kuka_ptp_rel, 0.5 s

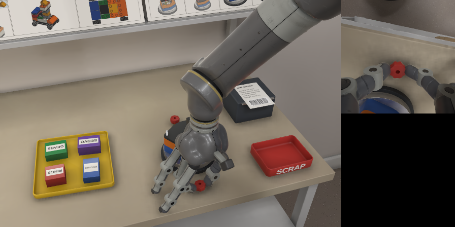R joints -13 26 17 120 -24 42 -77, 464 217 826, 0 0 -100, -27 96 0, 20, tips 0 -24 176, 30 107 171, 0 20 178, -30 99 174. Torso joints 682. Base. Camera -134 397 1514, 78 -14 -61, -18 -98 0

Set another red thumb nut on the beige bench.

PTP_REL {A1 0.95, A2 -0.45, A3 1.03, A4 0.10, A5 -0.55, A6 0.58, A7 -3.48}
GRIP(30.9)
SET_thumb({thumb_x 0.0, thumb_y -10.3, thumb_z 1.3})
SET_index({index_x 0.0, index_y -7.7, index_z 5.2})
SET_middle({middle_x 0.0, middle_y 10.7, middle_z 2.4})
SET_ring({ring_x 0.0, ring_y -0.8, ring_z 0.9})
